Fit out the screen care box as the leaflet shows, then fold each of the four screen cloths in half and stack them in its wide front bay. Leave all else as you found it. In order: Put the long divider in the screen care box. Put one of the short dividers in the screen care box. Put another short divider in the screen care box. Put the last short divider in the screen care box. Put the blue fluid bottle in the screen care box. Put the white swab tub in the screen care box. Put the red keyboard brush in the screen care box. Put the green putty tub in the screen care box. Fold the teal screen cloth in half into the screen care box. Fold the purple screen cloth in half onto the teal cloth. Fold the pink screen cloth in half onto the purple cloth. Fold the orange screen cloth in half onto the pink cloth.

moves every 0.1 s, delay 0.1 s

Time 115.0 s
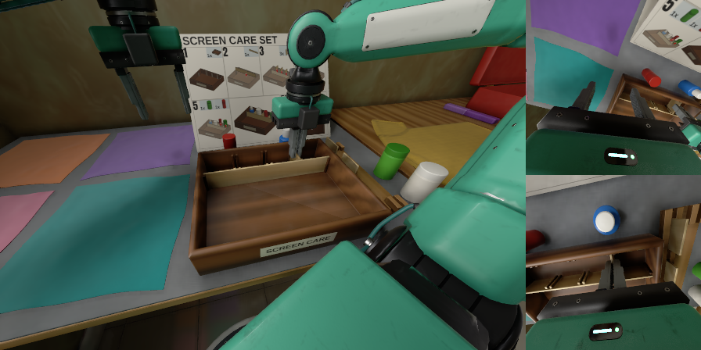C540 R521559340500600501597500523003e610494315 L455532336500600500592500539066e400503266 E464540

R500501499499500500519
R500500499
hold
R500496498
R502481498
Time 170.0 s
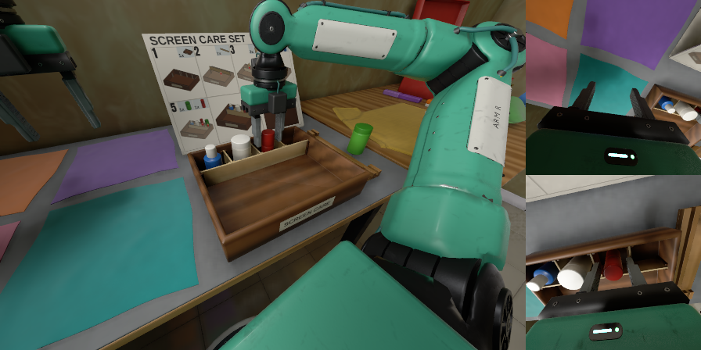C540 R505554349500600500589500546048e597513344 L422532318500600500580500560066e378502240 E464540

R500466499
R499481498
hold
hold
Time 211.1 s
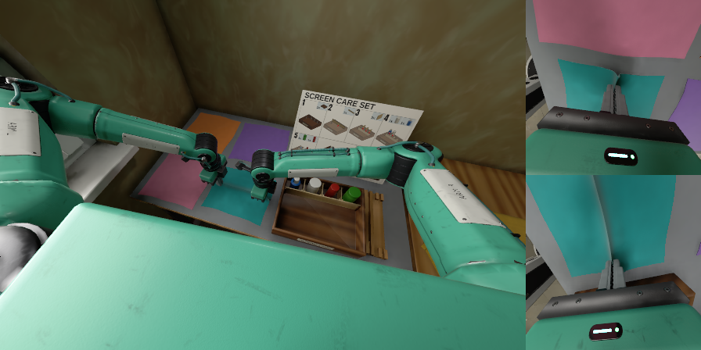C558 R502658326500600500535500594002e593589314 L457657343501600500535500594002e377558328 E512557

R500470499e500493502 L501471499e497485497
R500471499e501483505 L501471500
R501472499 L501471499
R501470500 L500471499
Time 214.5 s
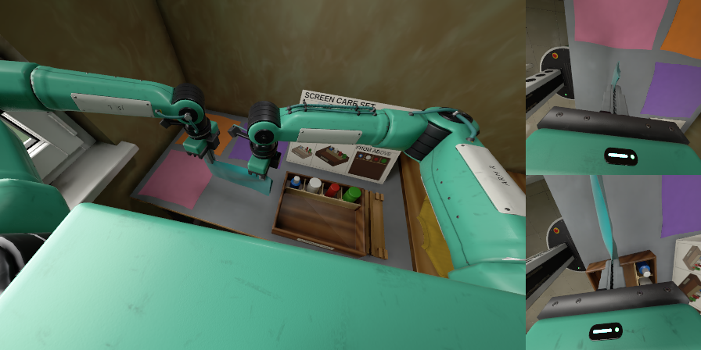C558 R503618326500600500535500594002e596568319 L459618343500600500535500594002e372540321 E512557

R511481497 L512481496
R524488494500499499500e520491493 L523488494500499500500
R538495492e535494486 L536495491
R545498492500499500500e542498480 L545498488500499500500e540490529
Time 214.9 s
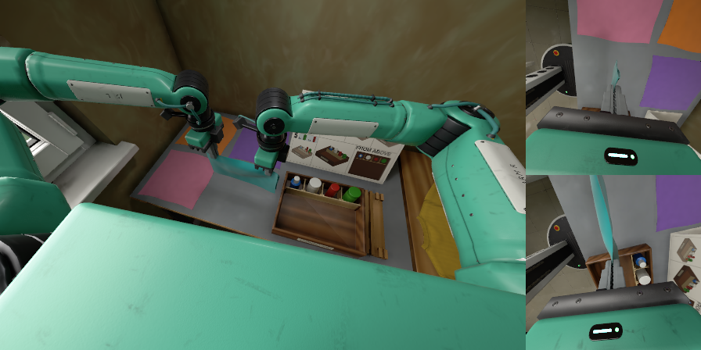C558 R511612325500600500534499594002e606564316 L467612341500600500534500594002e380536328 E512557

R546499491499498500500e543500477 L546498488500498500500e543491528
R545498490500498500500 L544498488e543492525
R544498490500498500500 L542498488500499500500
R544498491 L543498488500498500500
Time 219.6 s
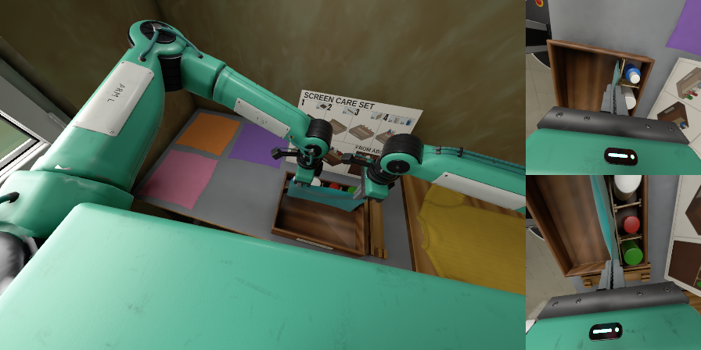C558 R578633313500600500527500596002e655570261 L533632326500600500528500596002e449545350 E512557

R496505491 L497505491e503501500
R496507490 L496508490500499500500
R496510488 L495511488
R495512487 L495512487
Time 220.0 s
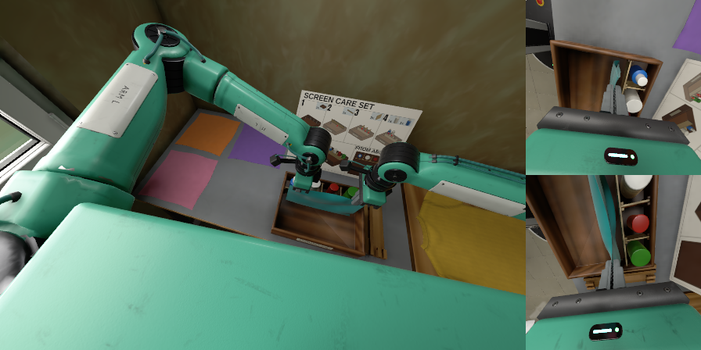C558 R577637310500600500527500596002e655572260 L532636322500600500527500596002e451547350 E512557

R495512487 L496511487
R495512487 L495512487
R495513486 L495513486
R495513486 L495514486
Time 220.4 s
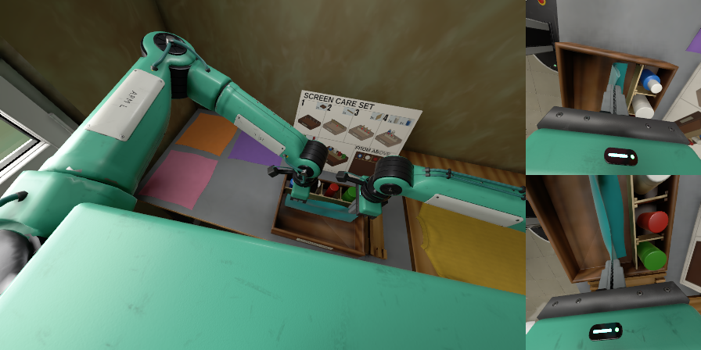C558 R575642304500600500527500596002e655575258 L530642317500600500527500596002e453550350 E512557

R495513486 L495514486
R495513486 L495513487
R496513487 L496512488
R497508492 L497508492
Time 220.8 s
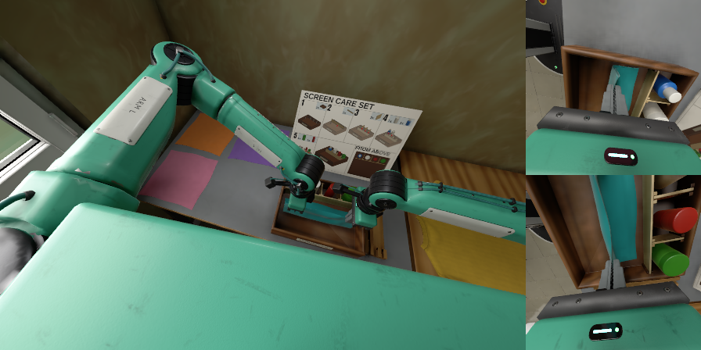C558 R574649298500600500527500596002e655578257 L528648311500600500527500596002e455554350 E512557

hold
hold
L499499499
R499500498 L499500498
R497505492 L497506492
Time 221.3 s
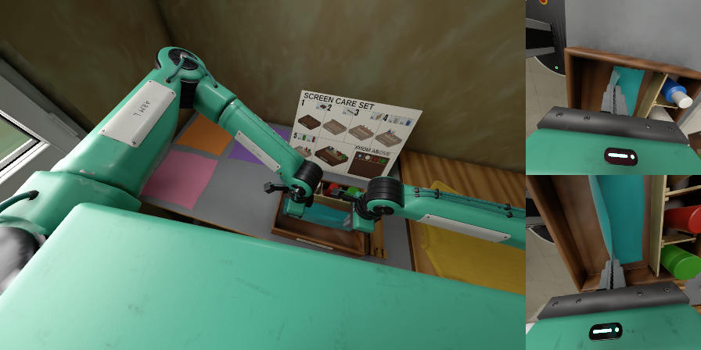C558 R573650297500600500527500596002e655578256 L528650310500600500527500596002e455555350 E512557

R495512486 L495512486
R494515484 L494515483e506511499
R495514484e499506498 L494514484e508509499
R495511485e500504498 L495512486
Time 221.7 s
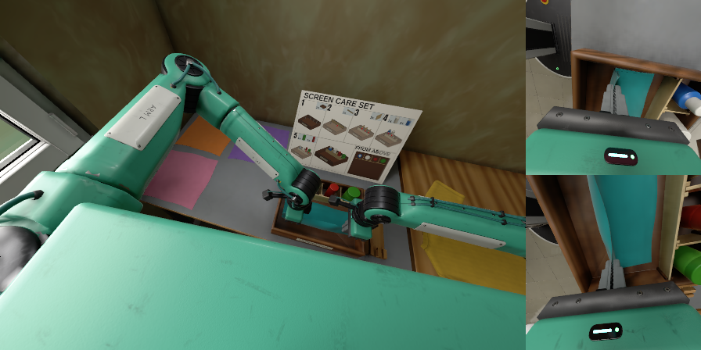C558 R572655292500600500527500596002e654581255 L526655304500600500527500596002e458559349 E512557

R495509487e500504498 L496510488
R496509489 L496508488
R496508490 L496507489
R498504494 L497505493
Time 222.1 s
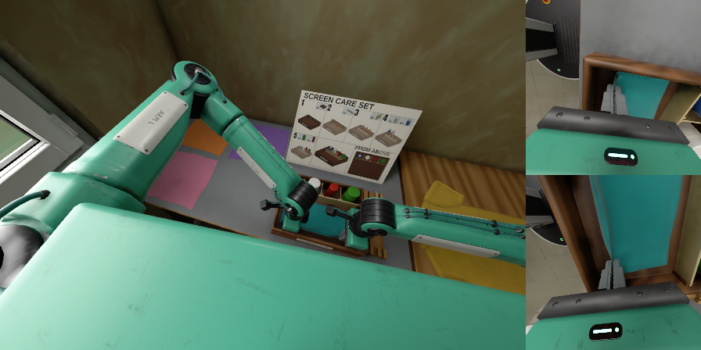C558 R570660287500600500527500596002e654584254 L525660299500600500527500596002e460563349 E512557

R499501497
hold
hold
R499499499500500500515 L499499500500500500514
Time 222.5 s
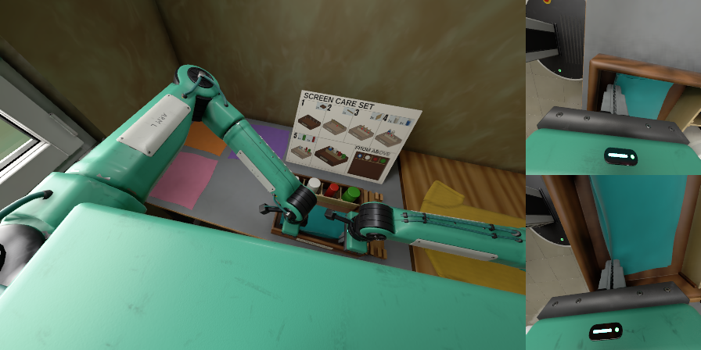C558 R570661286500600500527500596002e654584254 L525661298500600500527500596002e460563349 E512557

R499499499500500500514
hold
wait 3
R499498500 L499498499
R499493500 L499493499
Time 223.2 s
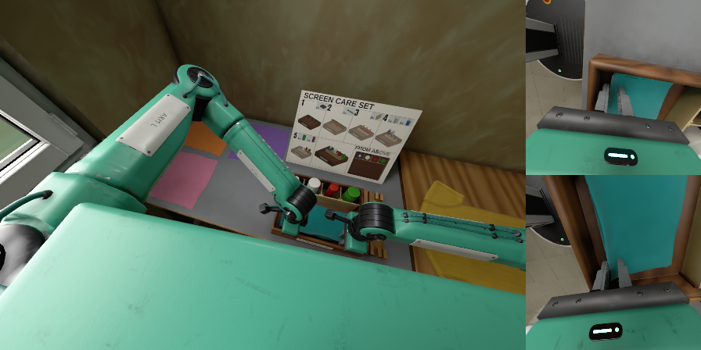C558 R570661286500600500527500596016e654584254 L525661298500600500527500596016e460563349 E512557

R499488499 L499488499
R499485499 L499485500
R499482500500500500503 L499482501500500500503
R499472505 L499472504
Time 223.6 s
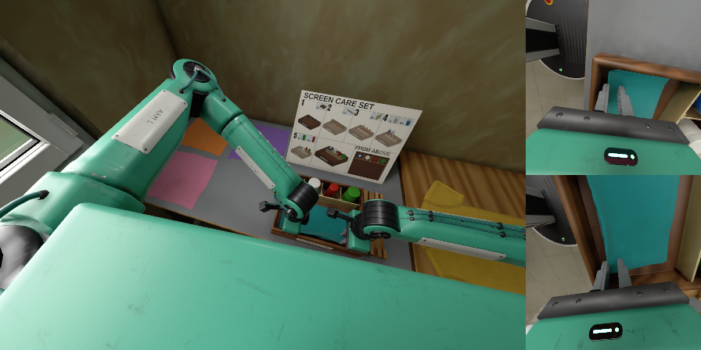C558 R570655286500600500527500596019e655581254 L525654299500600500527500596019e459559349 E512557

R498462508500500500503 L499463508500500500503
R498458510 L498458511
R498460509 L497460510e487471500
R498475506 L498475505e492479500
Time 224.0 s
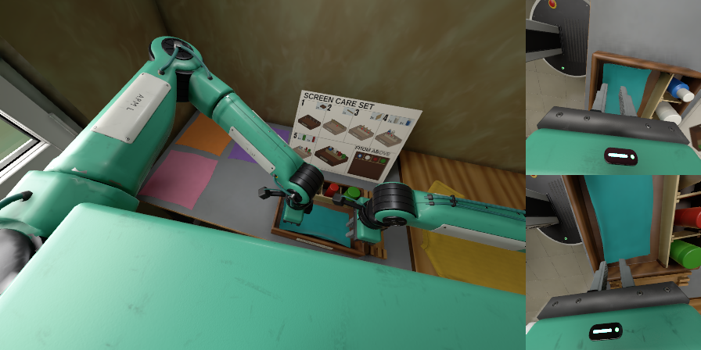C558 R570638290500600500527500596022e656574256 L524637303500600500527500596022e453547350 E512557

R499491502 L499491501e497493500
hold
hold
R485498517500500500503e489501527 L486498518500500500503
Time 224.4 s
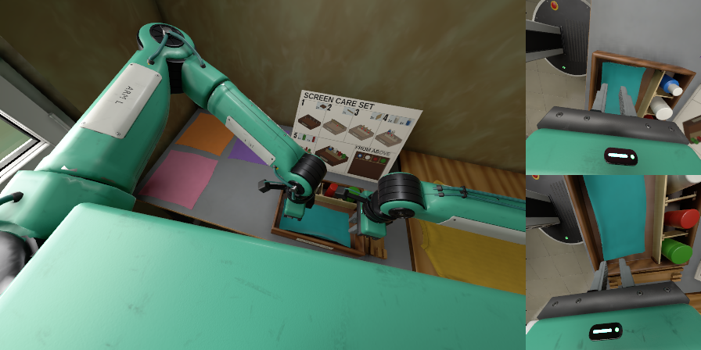C558 R570636291500600500527500596022e656574257 L524635303500600500527500596022e452545350 E512557

R472496535500500500507 L473497536500500500507
R465495545 L465496545
R466496544500500499504 L466496543500500500504
R468496541 L468495541
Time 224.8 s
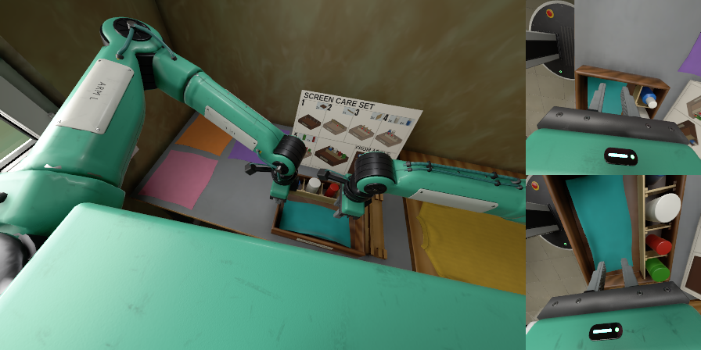C558 R558634308500600499527500596033e645576278 L512634320500600500527500596033e433542349 E512557

R469496541 L469496541e457493493
R470499542 L470500543
R470502545501500501505 L471503545500501500505
R471504546 L471504547
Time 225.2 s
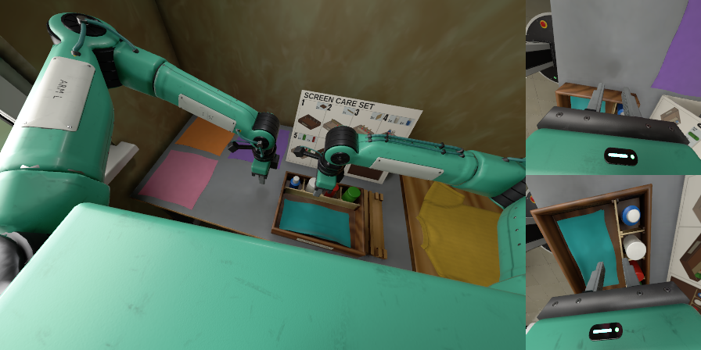C558 R544634327500600500527500596038e631578295 L499634340500600500528500596038e415541347 E512557

R472504545500501500503 L471504546
R471504545e463500529 L472504546
R471504546e462499527 L472504546501500500505
R472504545e462499524 L472504545
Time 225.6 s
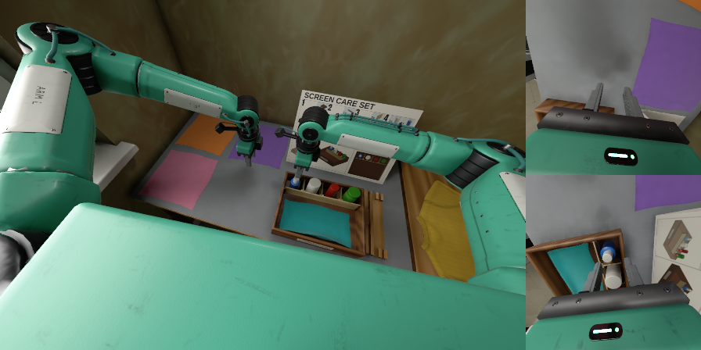C558 R532636347500600499528501596041e616578307 L487636360500600500528500596043e404543343 E512557

R472504545501500500505 L472504545500500500503
R472504546 L472504545
R474506543 L474505543e496507499
R481513532 L480512533e501507501
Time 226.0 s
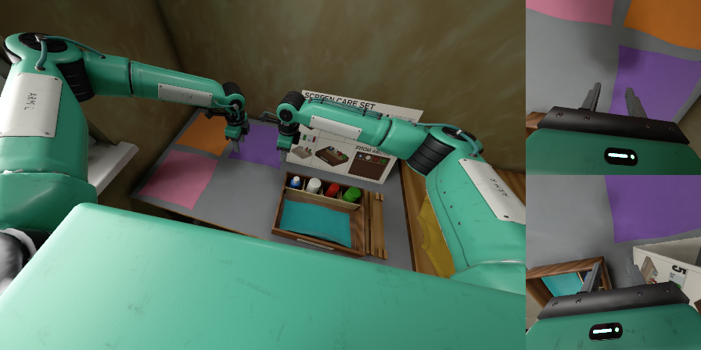C558 R520638367500600499528501596046e598578316 L475638380500600499528501596046e399546341 E512557

R488521519 L488521519
R493526513 L492525513
R493524512 L493522512
R496514508 L495513507
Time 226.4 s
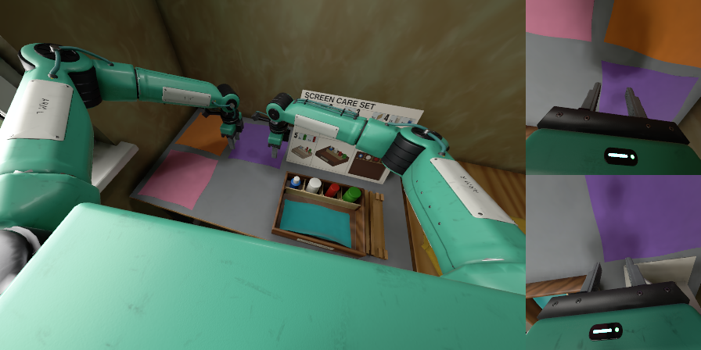C558 R515648374500600499528501596046e588582318 L470648388500600499528501596046e400551342 E512557

hold
L501499498
R501499498
hold
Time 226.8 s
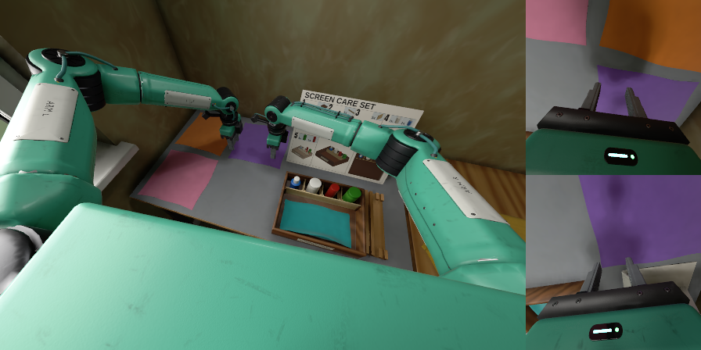C558 R515649375500600500528500596046e587583318 L470649388500600500528500596046e400552342 E512557

hold
R501499499 L502499499
R502499498
hold
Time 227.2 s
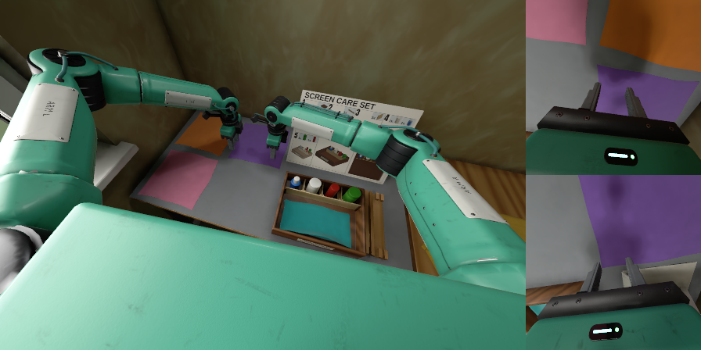C558 R515649375500600500528500596046e588583318 L470649388500600500528500596046e401552342 E512557

hold
hold
R502511500 L502510500
R503522501 L504522501
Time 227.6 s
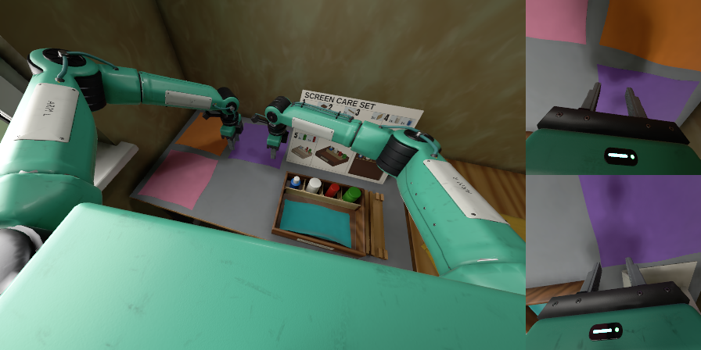C558 R515651375500600500528500596046e587584318 L470651389500600500528500596046e401553342 E512557

R504527502 L504527501
R504526501 L504526501
R503518500 L502518500
R501510499e495503500 L501509499
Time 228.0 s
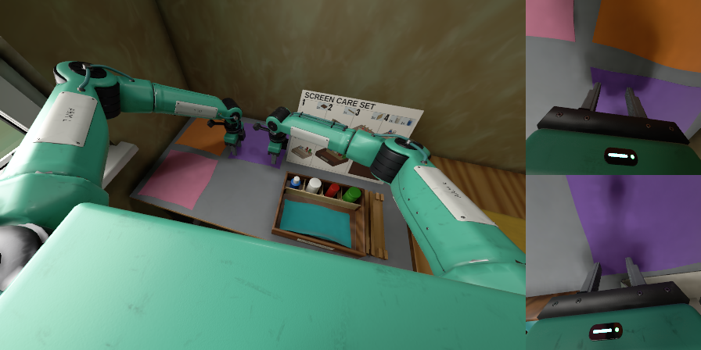C558 R517662376500600499528501596046e586589316 L472662389500600500528500596046e405560343 E512557

R501506499 L500505499
R500505499 L500505499
hold
hold
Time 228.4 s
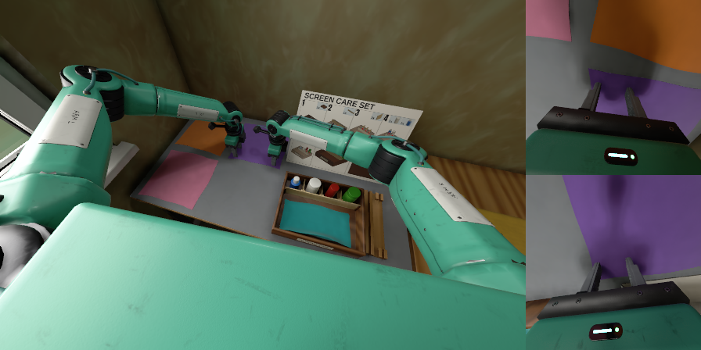C558 R516664377500600500528500596046e585590317 L472663390500600501528499596046e405561345 E512557

R500502497 L500502497
R499501494 L499501494
R497501487 L497501487
R496501480 L494501479
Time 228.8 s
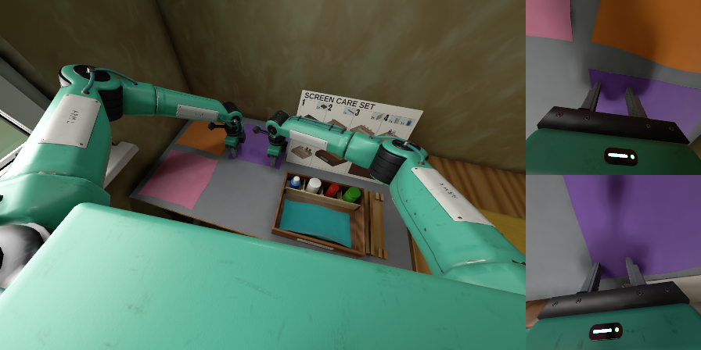C558 R516664374500600500528500596046e586590316 L471663388500600500528500596046e404560343 E512557

R494501477 L493501476
R494501477 L493501476e491497496
R494502477 L493501477e491496496
R495502477 L494501477e491497496
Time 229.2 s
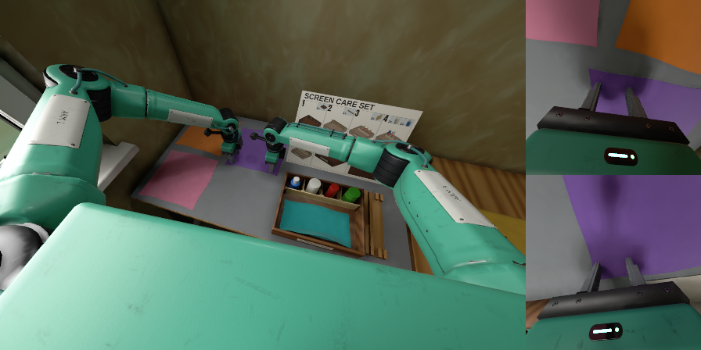C558 R513665366500600500528500596046e589592314 L468664379500600501528499596046e399559341 E512557

R494501476 L494501477
R494502477 L494501477
R494502477 L493501477
R495502477e503502498 L493501477
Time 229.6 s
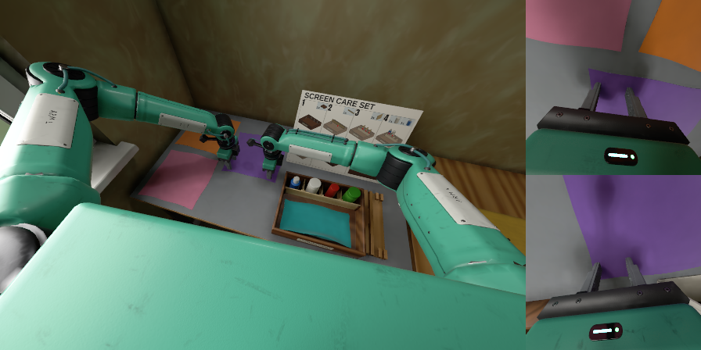C558 R510664356500600500528500596046e591593313 L465663370500600500528499596046e394557339 E512557

R494502477 L493501477
R494502477 L494501477
R494502477 L494501477e488505493
R495502479 L494501478e486511491
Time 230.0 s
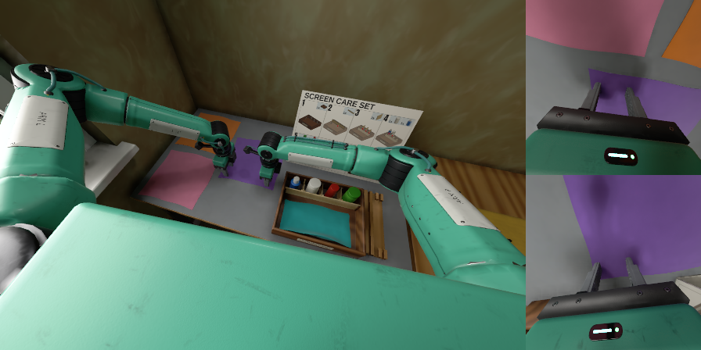C558 R507664348500600500528500596046e592594313 L463663361500600501528499596046e389557336 E512557

R497502486 L496501486e491509494
L498501494
hold
hold
R502494500 L501494500
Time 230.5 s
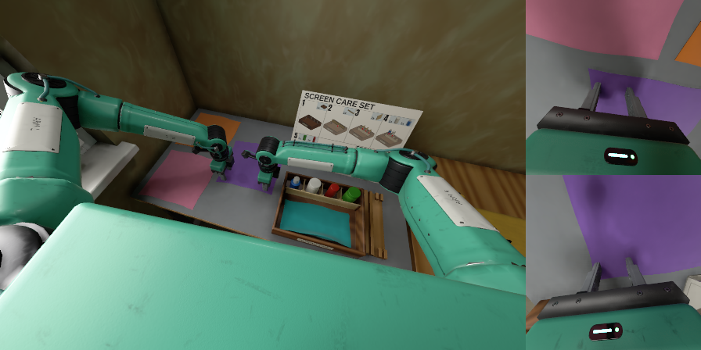C558 R507664345500600500528500596046e592594312 L462663358500600500528500596046e386559334 E512557

R503488505 L502487505
R507489520 L507488519
R511494534501499500500 L511494532500499500500
R513498541 L513498538500498500500
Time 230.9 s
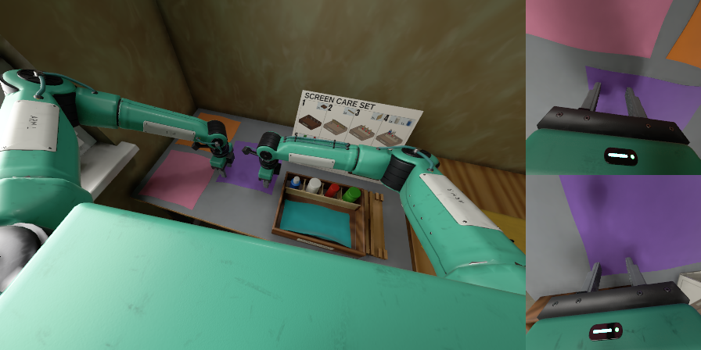C558 R509661351500600500528500596046e592592314 L464660364500600500528500596046e389558337 E512557

R513499540500498500500 L512499536
R509502526 L509502524
R505505511 L504506511
R502506503 L501506503
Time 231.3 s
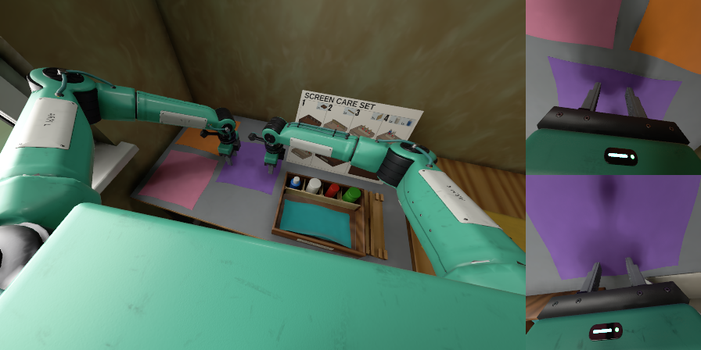C558 R513661364500600499526501597046e590590314 L467660376500600499526501596046e395560339 E512557

R500505500e497500501 L501504500
R500505499 L501504499
R501504499 L501504499e506501503
R501502499 L500502499
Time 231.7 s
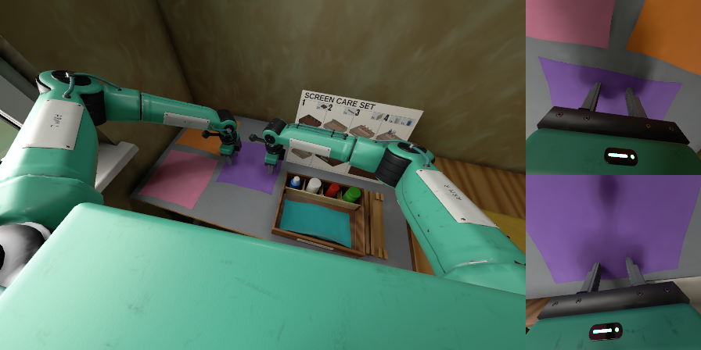C558 R513664365500600500526500597046e589591315 L468663377500600500526500596046e397561340 E512557

R501502499
hold
hold
R501502499500500501493 L500501499500500500493
hold
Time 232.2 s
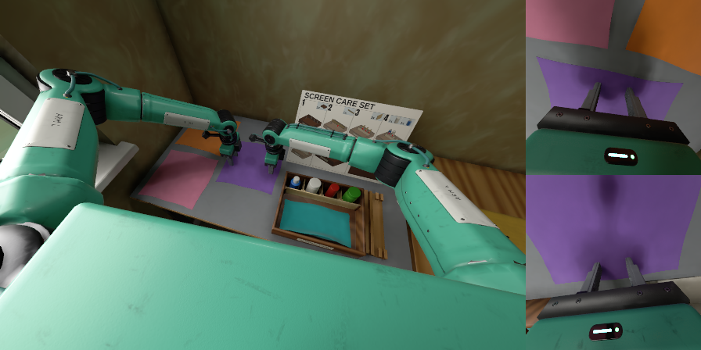C558 R513664365500600500526500597039e589591315 L468663377500600501527499596046e397561340 E512557

hold
hold
R501502498500501500494 L500501499500500501494
hold
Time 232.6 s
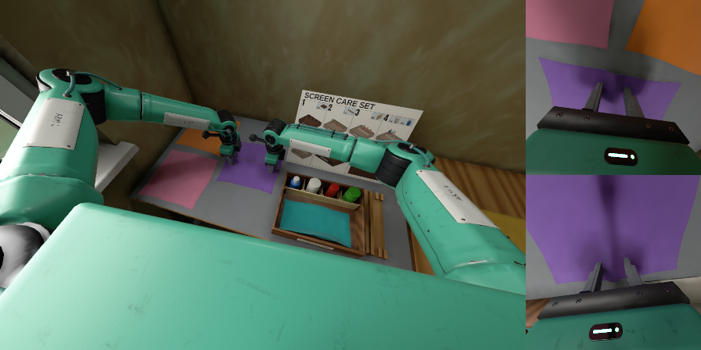C558 R513664365500600500526500597033e589591315 L468663378500600501527499596033e397561340 E512557

L500501498
hold
R501502499500500500494 L500501498499499500494
hold
hold
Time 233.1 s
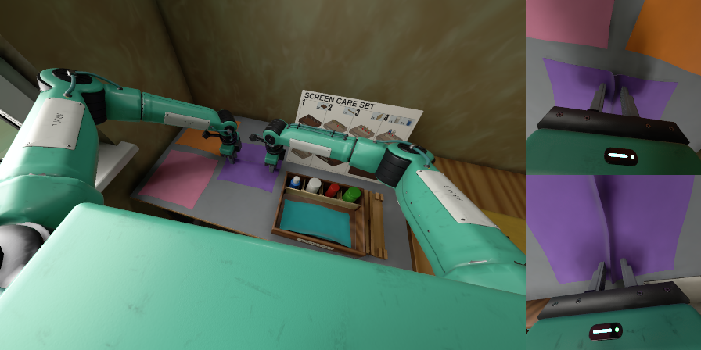C558 R513664365500600500526500596028e589591315 L468663377500600501526499597028e397561340 E512557

hold
R501502499500500500494 L500501498500500500495
hold
hold
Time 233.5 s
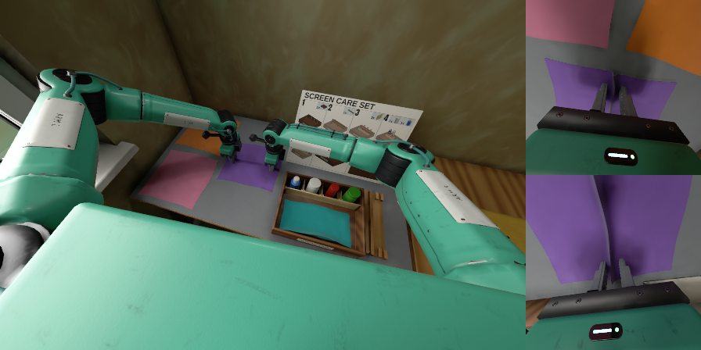C558 R513664365500600500526500597022e589591315 L468663377500600501526499597023e397561340 E512557

hold
R501502498500500500494 L500501499499500500493
hold
hold
hold
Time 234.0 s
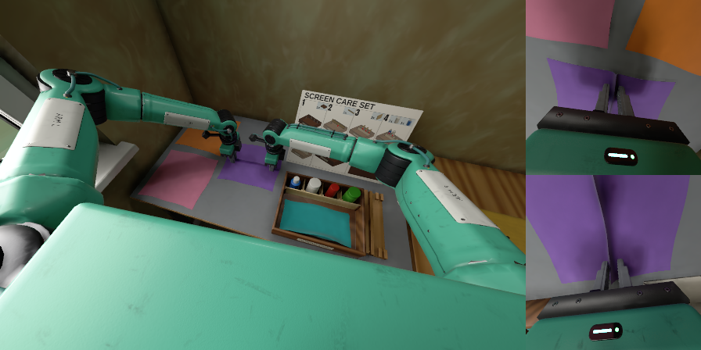C558 R513664365500600500526500597016e589591315 L468663378500600500526500597016e397561340 E512557

R501502499500500500494 L500501498500500500495
hold
hold
hold
R501502499500500500497 L500501498500500501496
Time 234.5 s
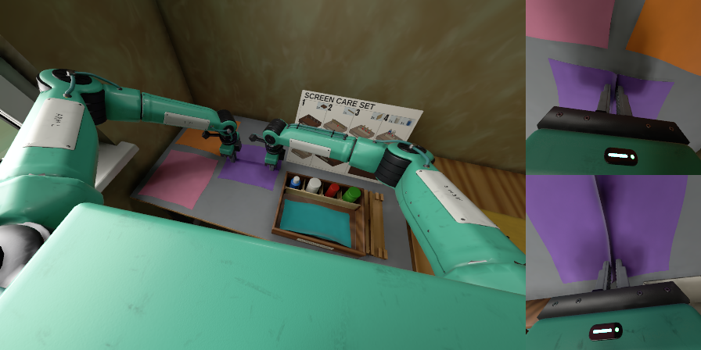C558 R513664365500600500526500597011e589591315 L468663377501600500526499597011e397561340 E512557

R501502499500500500497
hold
hold
L500501499499500500495
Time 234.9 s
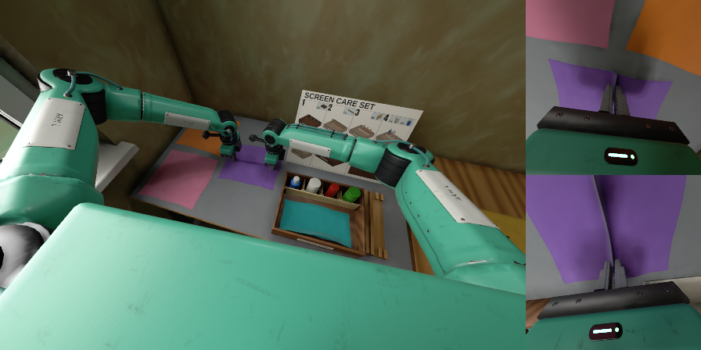C558 R513664365500600500526500597007e589591315 L468663377500600501526499597005e397561340 E512557

hold
L500501499500500500500
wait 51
R501501499 L500500499
R501500499 L500499499
R501499499 L500498499
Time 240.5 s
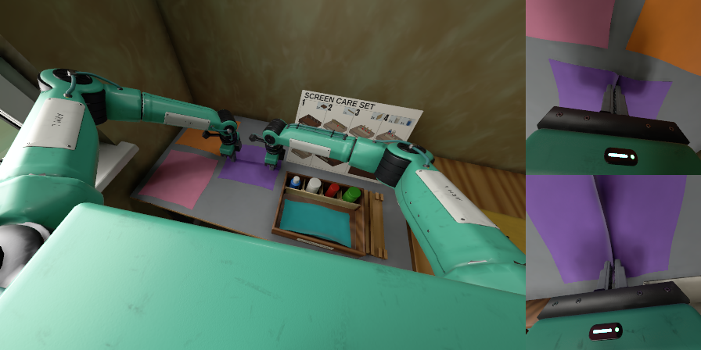C558 R513664365500600500526500597006e589591315 L468663377500600500526500597002e397561340 E512557

R501497499500500501495 L500496499
R501492499 L500492498
R501487498500500500500 L501487498
R501484498 L501485499
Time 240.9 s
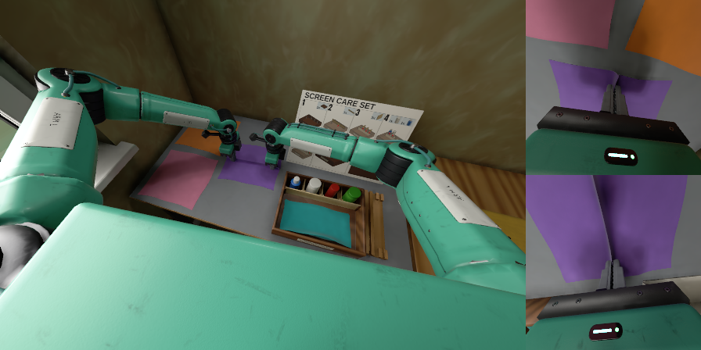C558 R513662365500600500526500597002e590590315 L468661377500600500526500597002e396559339 E512557

R500483499 L500484499
R500478498 L500478498
R500472496 L500471497
R500468496 L500468496
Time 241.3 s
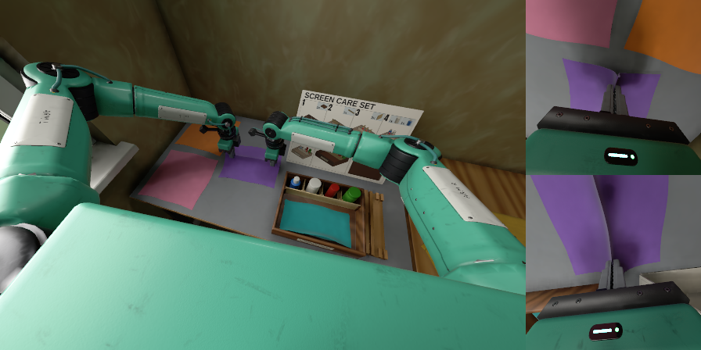C558 R513653364500600500526500597002e592586316 L468653377500600500526500597002e393555338 E512557

R500467496e503483504 L500467495
R500468496e503482504 L500468495
R500468496 L499468496
R500468496 L499467496
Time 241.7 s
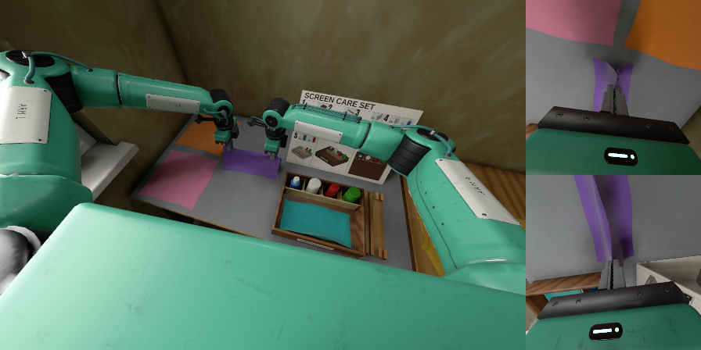C558 R513640363500600500526500597002e594579317 L467639375500600500526500597002e389548336 E512557

R500468493 L500468494e496484496
R498470483 L498471484
R496473472 L496473473
R496474467 L495474467
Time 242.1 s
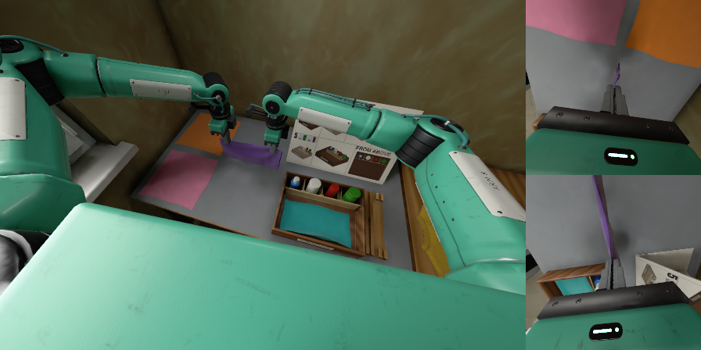C558 R511627358500600500526500597002e596573317 L466626370500600500526500597002e384542332 E512557

R495474466 L495474467
R496475466 L495474467
R496477469e503489501 L496476470500501500500
R498485480499501500500 L497485481e495491493
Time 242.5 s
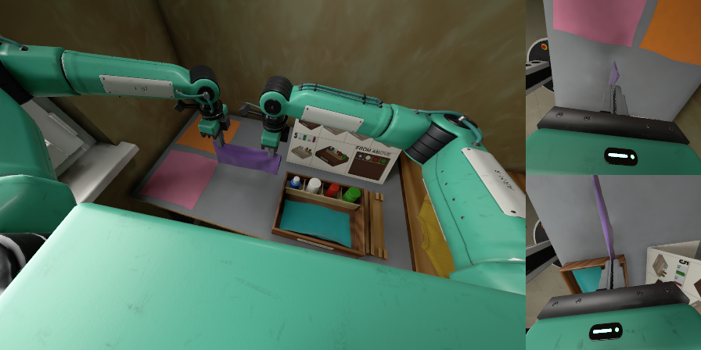C558 R509617346500600501526499597002e598571318 L464617358500600501526499597002e379539328 E512557

L499495493499500501500e501495500
L501499499
hold
hold
